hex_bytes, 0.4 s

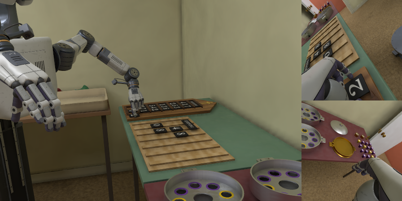R -233 165 543, 0 100 0, 90 0 -43, 96, tips 15 -12 123, 21 106 124, 4 106 125, -13 107 122, -28 104 102. L -114 457 1522, 0 100 0, -21 0 98, 32, tips 15 -14 124, 15 -77 125, 6 -45 65, -10 -41 58, -21 -41 52. Base. Camera 488, -1 25 97, 100 5 0

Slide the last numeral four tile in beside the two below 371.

8008008008008008000008008008008008008008008008008008008008008008007EEA4A7D668E7FE8249A07FF80F8008017D97FF80080686580280F8467F7814844800800800
